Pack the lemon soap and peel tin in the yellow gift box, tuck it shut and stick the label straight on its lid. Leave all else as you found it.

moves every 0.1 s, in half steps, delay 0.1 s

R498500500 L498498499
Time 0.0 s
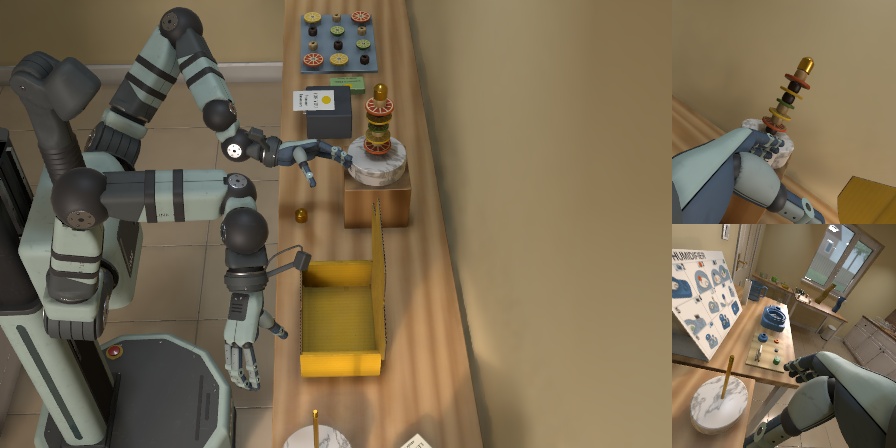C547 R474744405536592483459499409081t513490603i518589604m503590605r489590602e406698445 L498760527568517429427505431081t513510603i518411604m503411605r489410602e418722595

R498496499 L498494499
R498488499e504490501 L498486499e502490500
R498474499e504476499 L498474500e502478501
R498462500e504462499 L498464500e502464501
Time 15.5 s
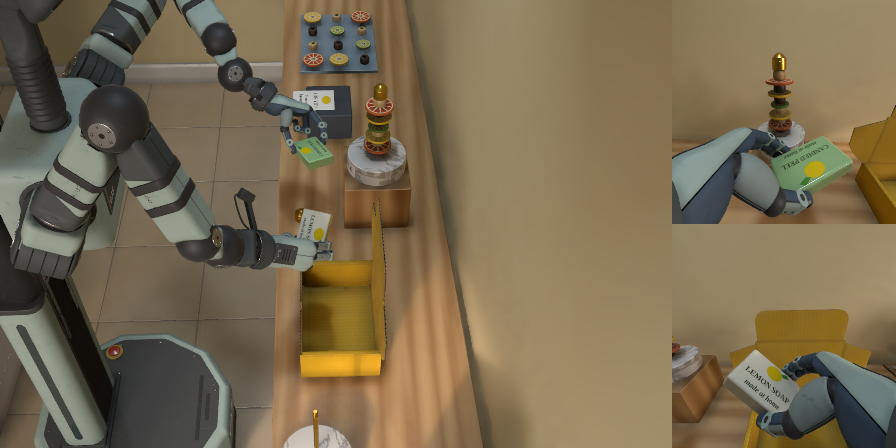C547 R490752470525566571594500467046t512511605i520570605m505570605r491536547e425661446 L487752538531567432409499458049t512491604i519430605m504430605r492464547e411695612

hold
hold
B499498500
B496489500
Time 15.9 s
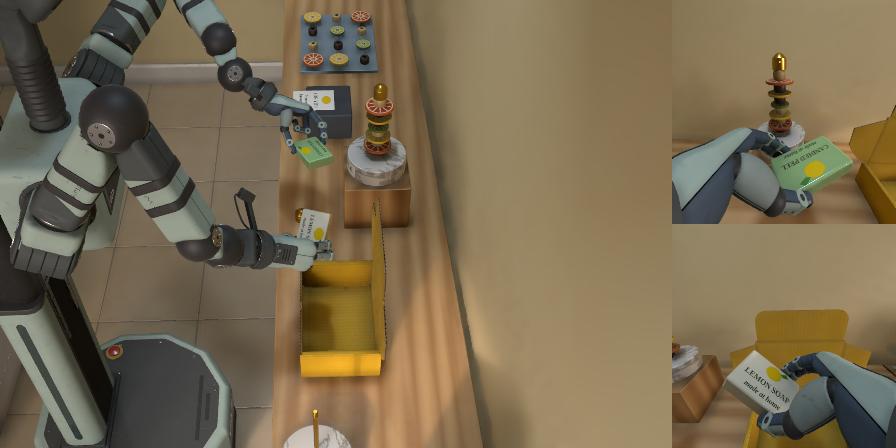C547 R490752470525566571594500467046t512511604i520569605m506570605r491536547e425661446 L487752538531567432409500458049t512491604i519430605m504430605r492464547e412695612

L497498497 B492476501
B487462501
B483451501
Rt503526494 B481444501
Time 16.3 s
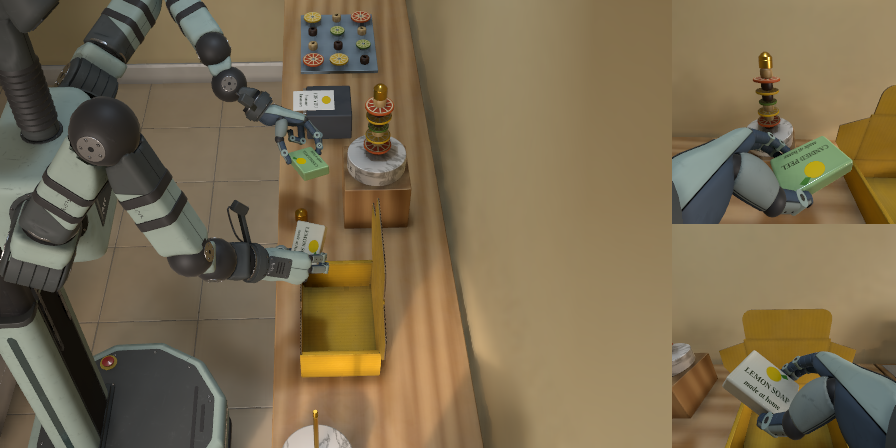C547 R487752459525567570594500467046t512511604i520569605m506570605r491536547e422661437 L483752527531567432409499458049t512491604i519430605m504430605r492464547e409694603

L497496495502500500500 B480442501
L499500504 B481444501
B483450501
L500500506 B486460501
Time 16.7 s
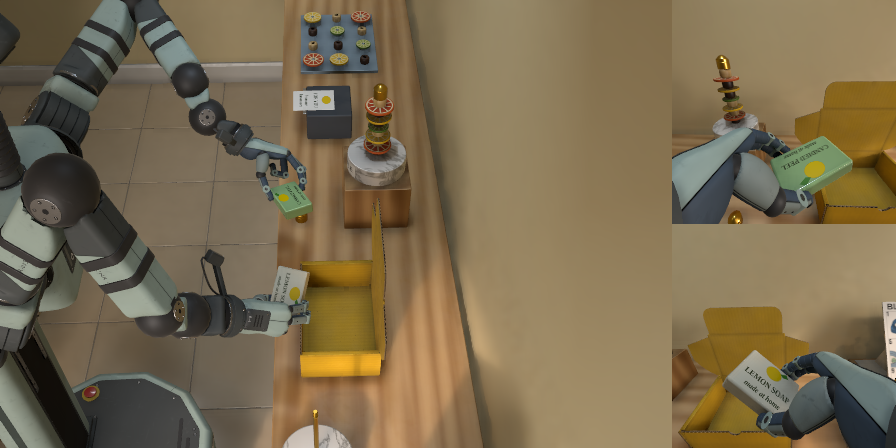C547 R479752434525566571594500467046t512511604i520569605m506570605r491536547e415661413 L476752502531567433409500458049t512491604i519430605m504430605r492464547e402694579

B491473500
B496486500
hold
hold
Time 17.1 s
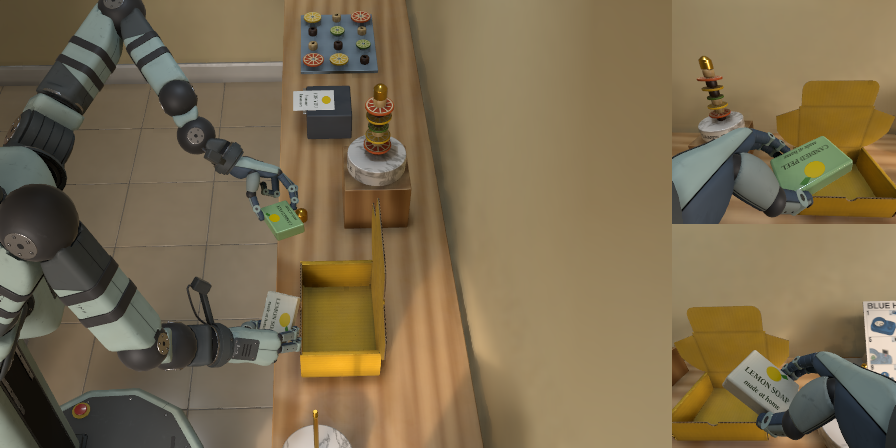C547 R477752423524566571594500467046t512511604i520569605m506570605r491536547e412661401 L473752491531568433409500458049t512491604i519430605m504430605r492464547e398695567

hold
R495498495500500500500
hold
hold
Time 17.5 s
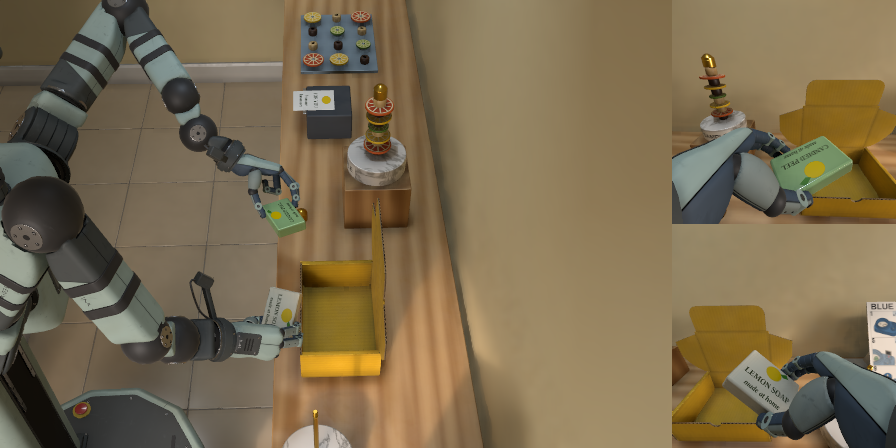C547 R477752425524567570595500467046t512511604i520569605m506570605r491536547e412661401 L474752493531567433409500458049t512491604i519430605m504430605r492464547e398694567

hold
hold
hold
Lt502469493i500517498
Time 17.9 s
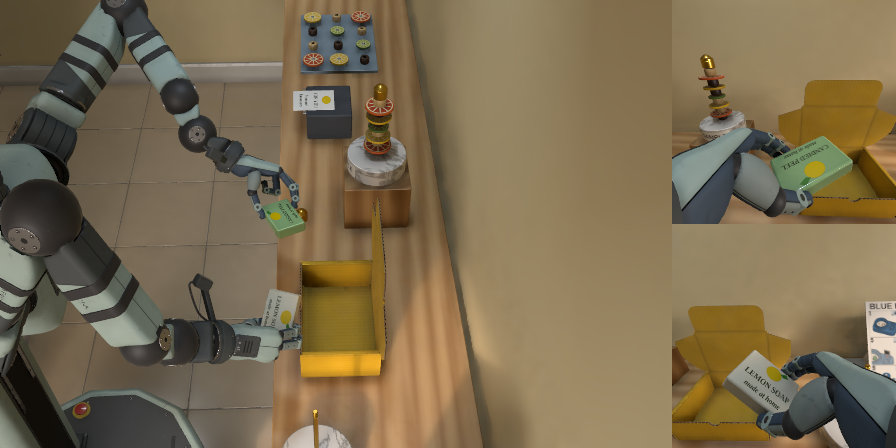C547 R477752425524567571595500467046t512511604i520569605m506570605r491536547e412661401 L474752493531567433409500458049t512491604i519430605m504430605r492464547e398694567

L500500494502502500500
L511506485504506501500
L528514472506512500500
L550528452511520503500
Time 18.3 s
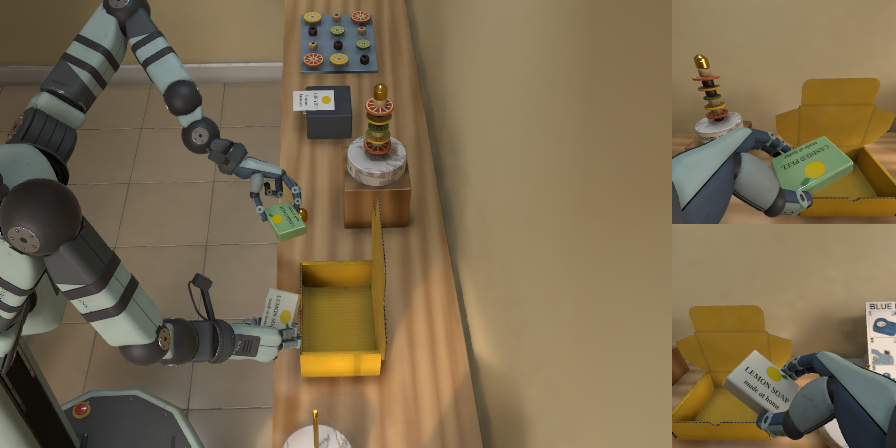C547 R477752425524567571595500467046t512511604i520569605m506570605r491536547e412661401 L475753491529569433408500460049t512491604i520430605m505430605r492464547e400694565

Rt504526494i498487498m499485496 L569540437516528504500
L579546427519532503500
L578546425519532501500
L572548426517530502500
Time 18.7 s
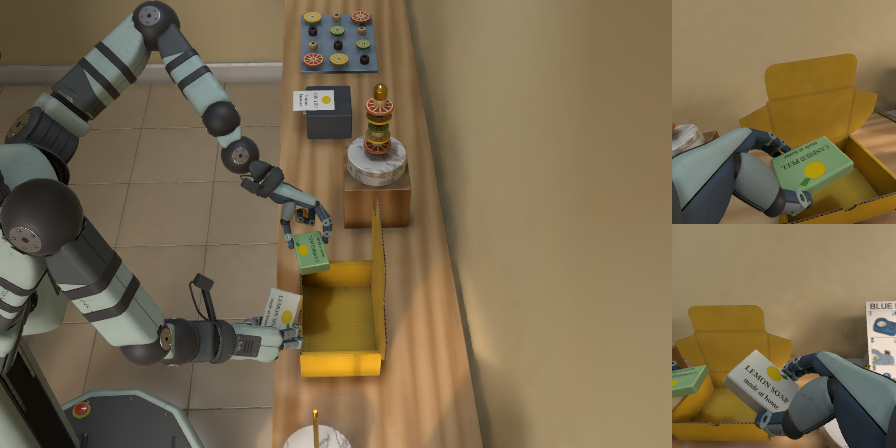C547 R477752425524567570594500467046t514511605i519569605m505569605r491536547e412661401 L490762479514577438402501480049t512491604i521430605m505430605r492464547e415693553

Rt501528494 L562554433515524502500
L545560441511516501500
L532566449506510500500
L520572456
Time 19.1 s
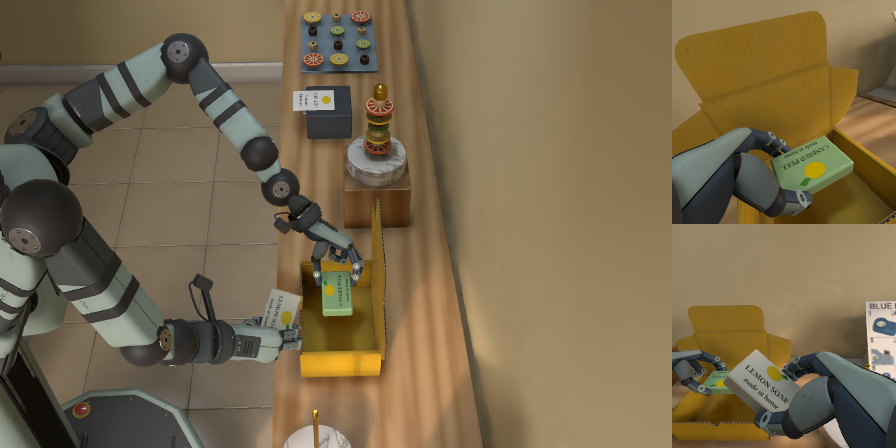C547 R477752424524567571594500467046t514511605i519569605m505569605r491536547e412661401 L502774465503583444400500495049t512491604i521430605m505430605r492464547e430699535

L509572463
Rt500528494 L503564470
L503552479t504468493
L500540485e510538483
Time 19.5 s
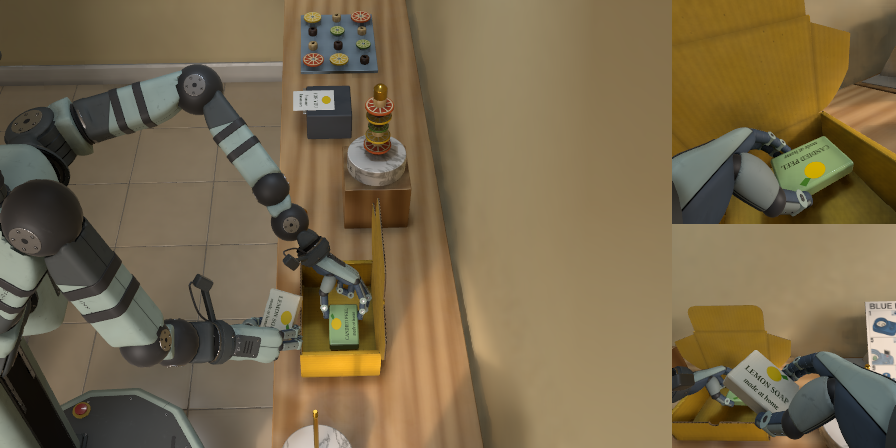C547 R477752424524567571595500467046t513510605i519569605m505569605r491536547e412661401 L505789458502583445400500496049t512491604i521430605m505430605r492464547e436709526

L498532492e506534492
L497530495
L497526497t502480497i499510499m500509499
L497520497t500497500i500502500m500502500
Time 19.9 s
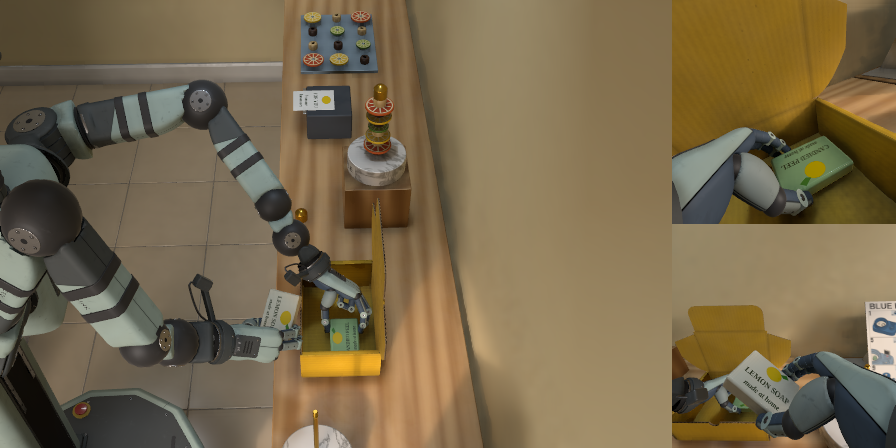C547 R477752425524567571595500467046t512510605i519569605m505569605r491536547e412661401 L505796456502583445400500496049t512491604i521430605m505430605r492464547e438716524

L498510499t500501500i500499500m500499500
L498504500
Lt500499500i500499500m500499500
Lt500500499i500499500m500499500
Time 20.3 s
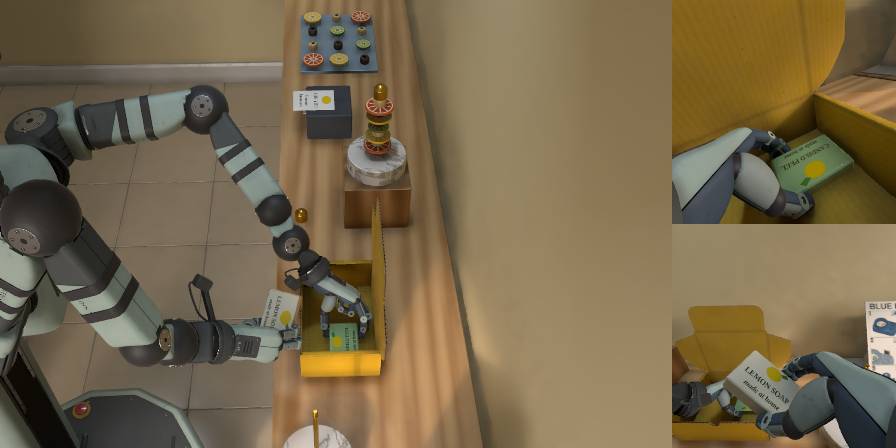C547 R477752424524567571595500467046t512510605i519569605m505569605r491536547e412661401 L505798455503583445400501496053t512494604i521428605m505428605r492464547e439718523

L498494500t500503500i500496500m500495500
L498478500t500508500i500492500m500491500r500501503
L498454507t500510500i500491500m500489500r500501504
L491428523t500506500i499494500m500494500r500501504
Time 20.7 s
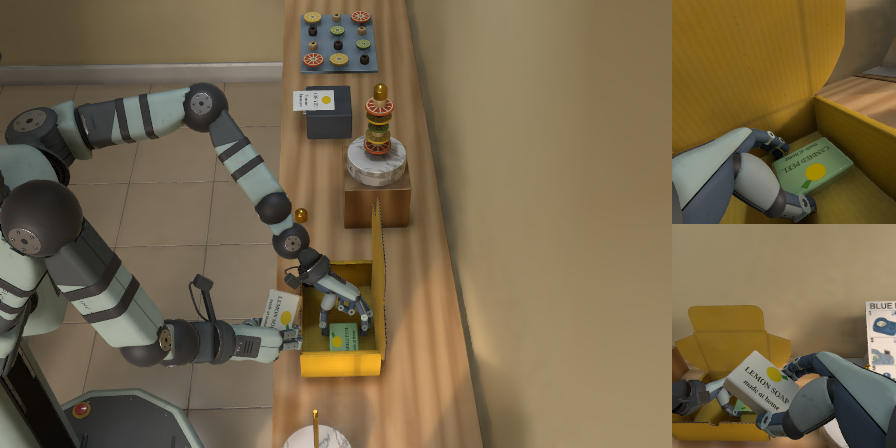C547 R477752424524567571595500467046t512510605i519569605m505569605r491536547e412661401 L505796456503583445400501496064t512499604i521422606m505422605r492465548e438717523

L485410541t500501500i499499500m500499500r500501505
L482398558m500502500r500501504
L478400569t500497500i500502500r500501504
Rt500528493i500488499m500487497 L479408573501502498500t500496501i500501500
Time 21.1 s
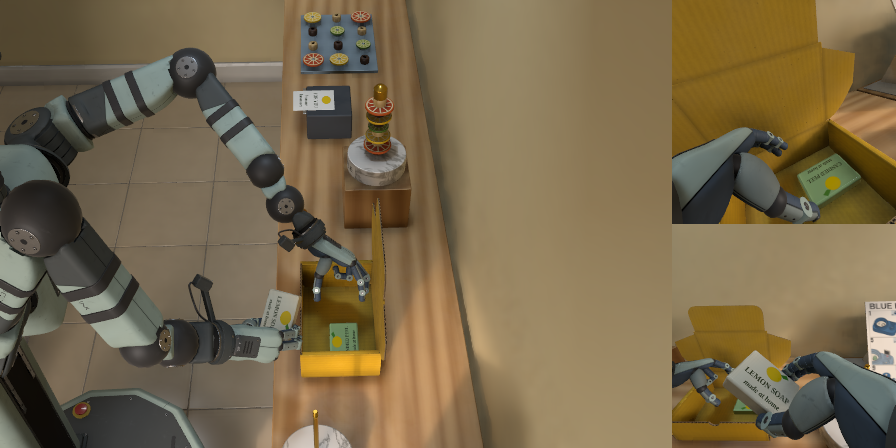C547 R477752424524566571595500467046t512510605i519569605m505569605r491536547e412661401 L503777465503583445400501496070t512502604i520420606m505419605r492466554e433704531

R504504509496498501500 L479422573502502493500t501489501i500504501m500504500r500499500
R519514526490492500500 L481434571504500491500t500497500i500501500m500502500r500500501
R537524548482486502500 L481442571504500491500t500498500i500503500m500505500e450478556
R553538571474480504500t503528494i499487499m500485497e532532579 L481444573504500491500t500499499m500505500e448484556
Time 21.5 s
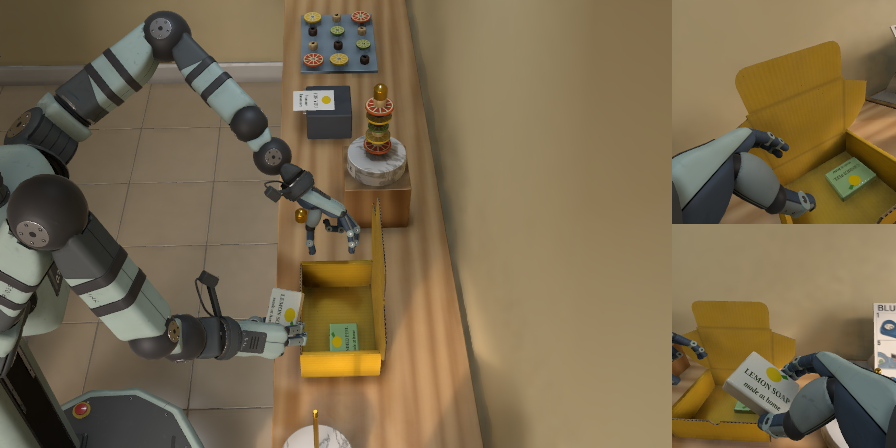C547 R480754428521570568596499471046t510511604i520569605m505570605r491536547e413662404 L498761480507584446400506496060t513495605i520422606m505422605r492466555e422693544

R564546589468476504500e539538556 L481444573504500491500t500497500i500504500e447486552
R569550596466474504500e547544523 L481444571504500491500m500505500
R570548592468476504500t504527494e552552518 L480446567506500490500t500496500i500505500m500505500
R567546586468476504500e554562519 L480444567506500490500i500503500m500505500
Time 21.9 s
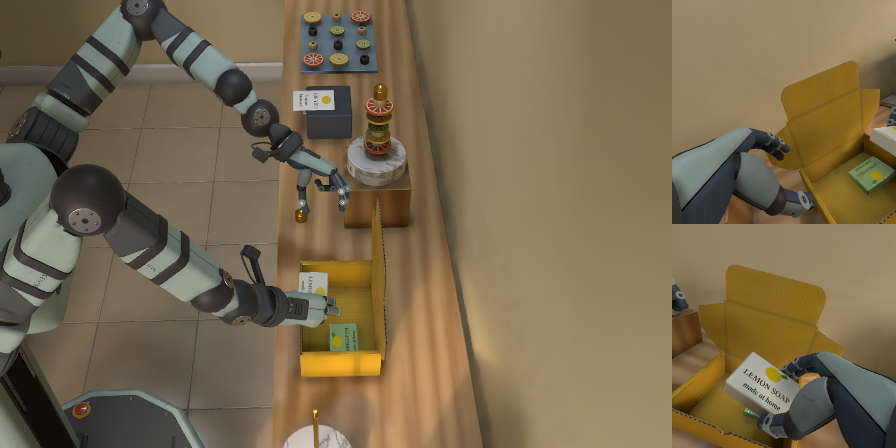C547 R493765447508584553599498489046t510511604i520569606m506570605r491536547e420669415 L495750496513585448401513496054t513493605i520426606m505428605r492466556e410690556

R559540578472478503500e549562523 L481448563504498491500t500497500i500503500m500505500
R541528558480484501500e536552520 L482460550502500493500t500496500i500503500m500504500
R523514533487490499500e522534513 L487472532503500495500i500503500
R509504510e511518503 L493486514i500503500
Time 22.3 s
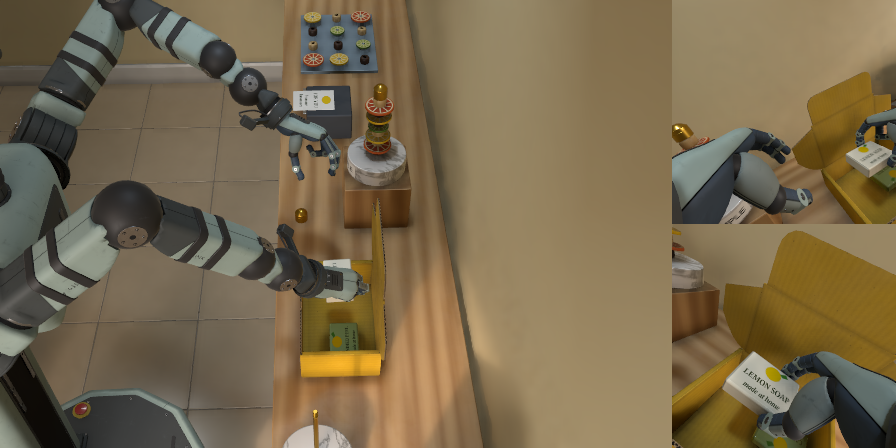C547 R503773462499593538600500503046t511511604i520569606m506570605r491536547e430681420 L491741508518585451402519496045t513489605i520430606m505433605r492466556e398689564

R501500498 Lt500500499i500500499
Lt500492499i500504499m500505499r500500499
Rt504527494i499487498 Lt500499500i500502500m500501500
L498498499m500499500
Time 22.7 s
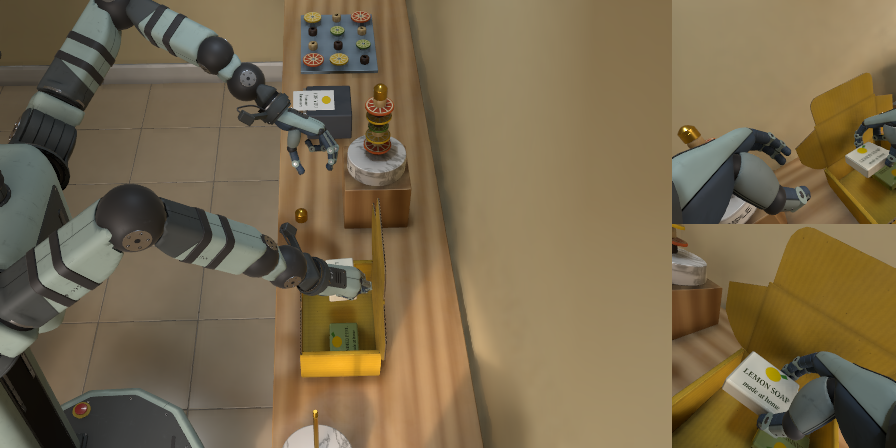C547 R504773462499593537600499504046t511511604i520569606m506570605r491536547e431682420 L491740509519585451402519496038t513485604i520433605m505436605r492466555e397690565

Li500501500m500498500
R497496497500500500500 L495496497t500502500r500500501
L495496497
R497496497
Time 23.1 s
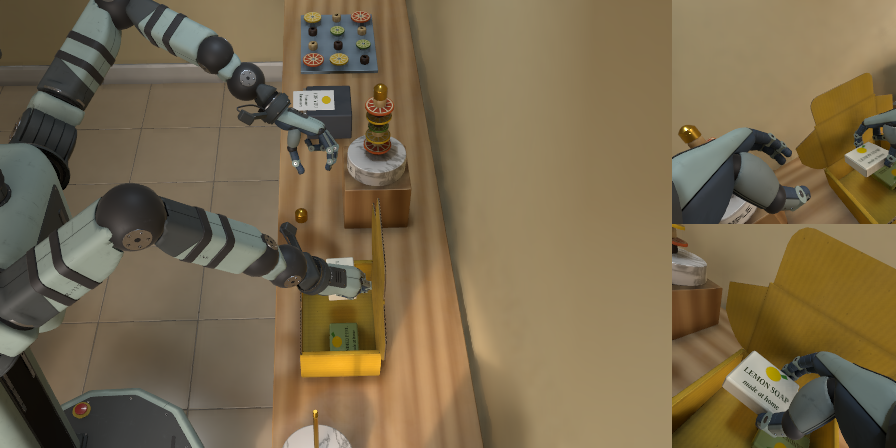C547 R504773462499593537600499504046t513510605i520569605m506570605r491536547e431682420 L491740509519585451402519496039t513487604i520435605m505435605r492466555e396689565

Rt503526494i499488498m499487497
hold
hold
R499508502498500500500e510512500
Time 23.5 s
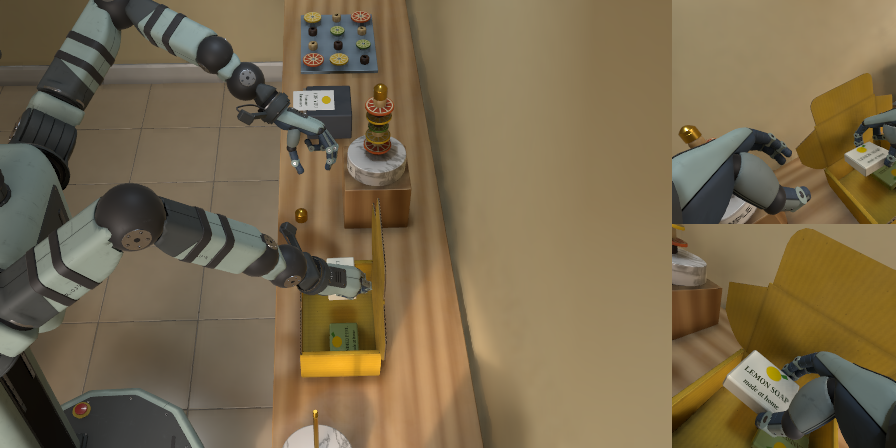C547 R504773462499593537600499504046t514511605i519569605m505570605r491536547e430682420 L491740509519585451402519496040t513487604i520435605m505435605r492466556e396689565

R500524508496502501500e518524498
R502546518494504500500t501527494e526542504
R504566524489504499500e532560511
R504566524490504500500e530564513
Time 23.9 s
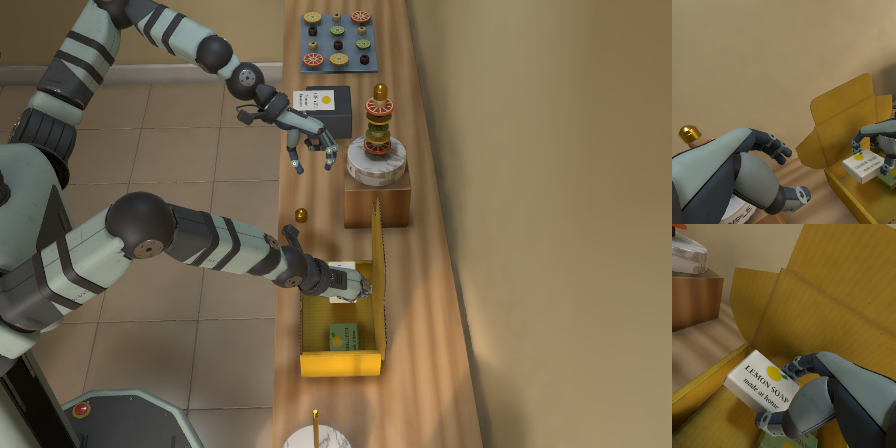C547 R505780465500594533600500502046t514511605i519569605m505570605r491536547e433686420 L490740509519585451402519496040t513487604i520435605m505435605r492466556e396689565

R502558516492504500500e522556513
R500544506e518546506
R496536499e517538494
R497530497e515532492
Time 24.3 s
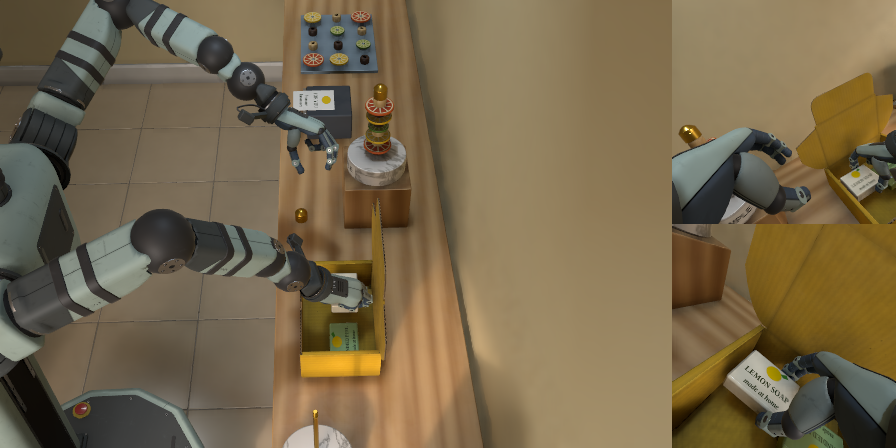C547 R506792468500596528600500500046t513511605i519569605m505570605r491536547e438697423 L491740509519585451402519496040t513487604i520435605m505435605r492466556e396689565

R499530496t500523496i500489500m500489498
R500524498t500510499i500496500m500495499
R498514499t500499500i499500500m500500501
R498504499i500501500m500501500
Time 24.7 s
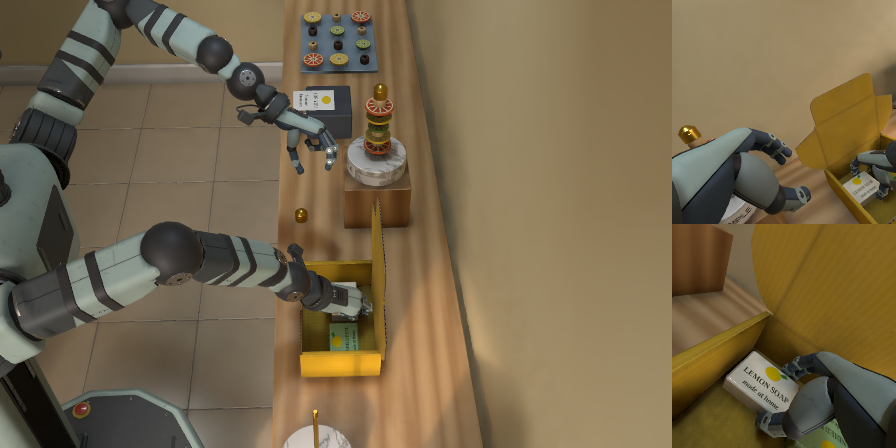C547 R506798468500596528600500500048t513510605i520570606m505570605r491536547e440703422 L491740509518585451402519496040t513487604i520435605m505435605r492466556e396689565

R497500497t501500500
Rt501500500i500501500m500501500
Rt500499500i500502500m500502500
R498486499t500494500i500506500m500506500r500499502 L502496493
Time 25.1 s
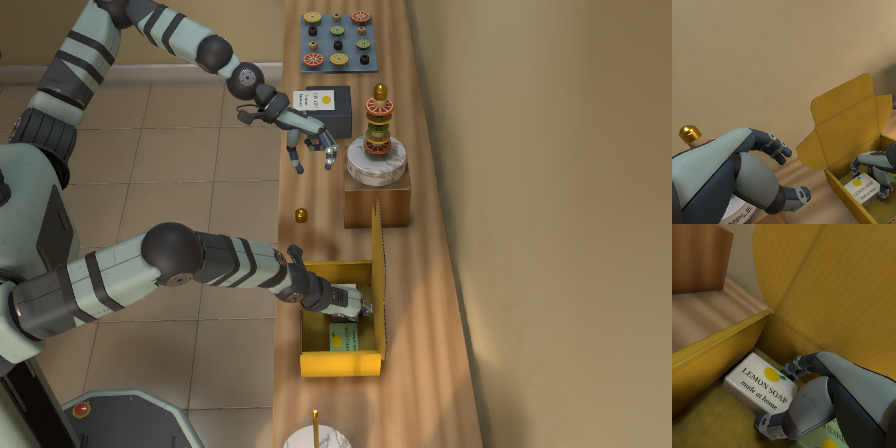C547 R506799468500596528600500500051t513508605i519571606m505572605r491536547e440703422 L490740509519585451402519496040t513487604i520435605m505435605r492466556e396689565

R497470497i500503500m500503500r500499504 L507492488502500500500t500499500i500501500m500501500
R495458487506500500500t500494500i500505500m500505500r500498505 L516486475503500497500t500496500r500500499
R491452473513500501500t499500500i501500500m500499500r500499507 L528478464505500495500t500499500
R487452458520500499500t499504500i500499500 L539472451507498494500t500498500
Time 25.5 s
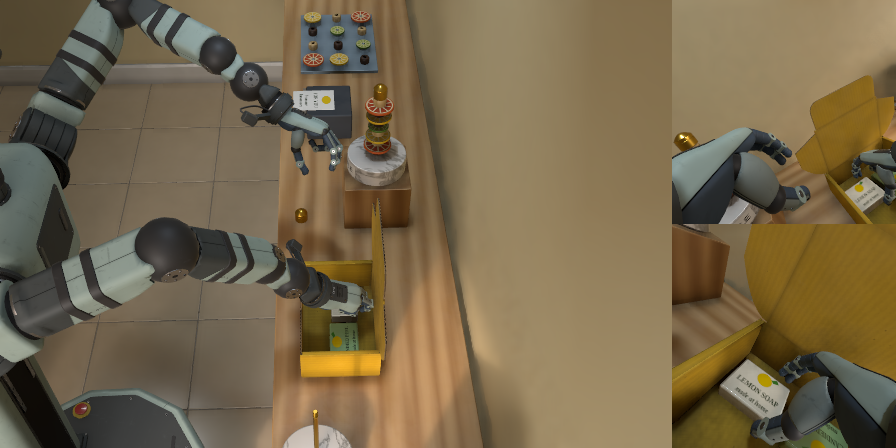C547 R505793467500595531600500500062t513502605i520576606m505577605r491534551e440699420 L493738506519586453402520497037t513485604i520435605m505435605r492466556e399688563

R484456444527500500500t499500500i500501500m500499500 L546468443507498494500t501490499i500505500m500505499r500500499
R480460437529500499500t500502500i500498500m500497500 L548466438506498492500t500498500i500502500m500502500r500500501
R479460439529500499500t500502500i500499500m500499500 L550464438506500492500t500497500r500500501
R477466448525500500500t501512500i500495500m500495500r500500499 L549466440508500492500t500491498i500505499m500505499r500500499
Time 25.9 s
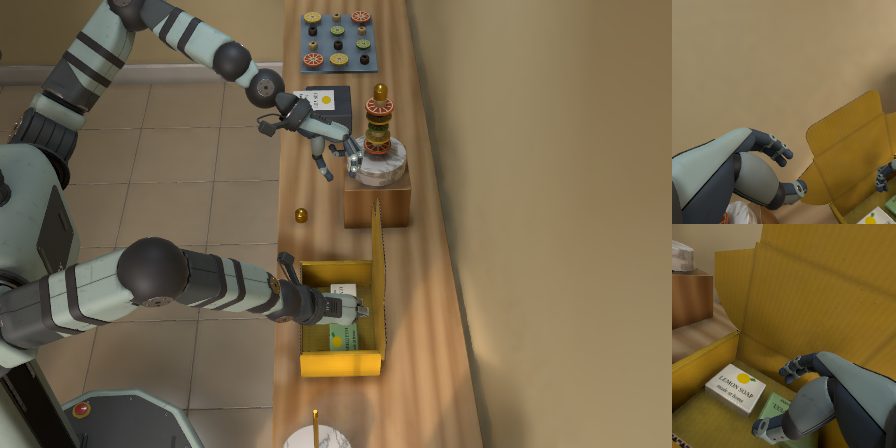C547 R502784456501588548600499499058t512504605i520575606m505574605r491534555e439691404 L504732495524587457403525497030t513480604i520438605m505438605r492466555e407682552

R475472459521500501500t500501500i500499500m500498500r500499500 L549466442508498492500t500499500i500502500m500502500r500499500
R471484474513500501500t500502500i500497500m500495500 L544474444506498492500t500499500i500501500m500501500r500499500
R468494487t500502500i500496500m500495500r500500501 L534482446505500495500t500495499i500503500m500503500r500500499
R464498495t500503500m500495500 L521492451t500502501i500501501m500501501r500501500
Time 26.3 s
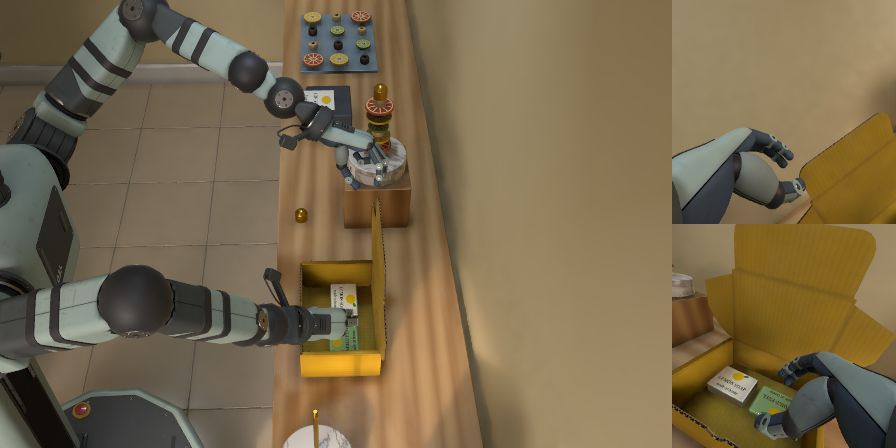C547 R497779448501581558600500499050t513509605i520572606m505570605r491533555e437688390 L515726483528588462405530498025t513478604i520440605m505440605r492466555e416678538

R464498497t500503500i500495500m500495500 L511502454501498498500t500498500i500501500m500501500
R464498497t500504500i500496500m500495500 L503508456t500505501r500500501
R464498497i500495500m500495500 L499514455m500499500
R466498496t500504500i500495500m500495500 L497514464
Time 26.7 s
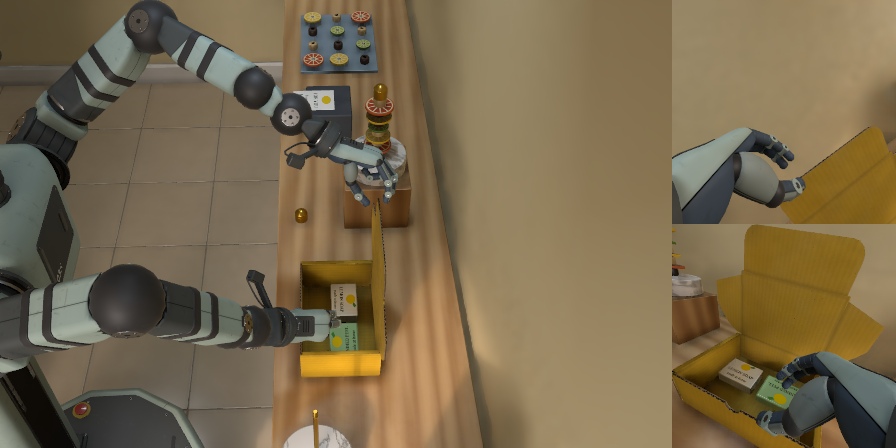C547 R490779447500582558600500499040t513513605i520567606m505564605r491534556e435685388 L517726473529588463405531497023t513477604i520442605m505442605r492466555e421678529

R470498497t500504500i500494500 L498508476
R481498499t500502500i500497500m500499500 L497502488
Rt500510498i500495499m500495499r500500498
Rt500501500i500498500m500499500r500500499
